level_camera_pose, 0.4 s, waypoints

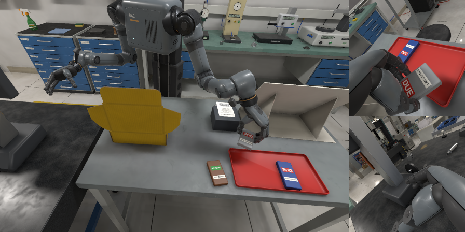R -529 424 667, 30 39 -87, -94 1 -33, 96, tips 17 -13 122, 29 104 124, 6 107 125, -18 107 122. L 315 483 436, -8 100 -2, -83 -5 56, 48, tips 17 -13 124, 26 -78 125, 6 -77 125, -15 -76 121. Base. Camera 584, 2 66 75, 100 -3 0
R368606417530539413406501467096t500500500i500500500m500500500r500500500 L579621359492600498417495556048t500500500i500500500m500500500r500500500 B500500500

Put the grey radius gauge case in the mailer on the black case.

Ri500502500 L543619370489599505440489579034t502472495i499515497m500509498r500503499
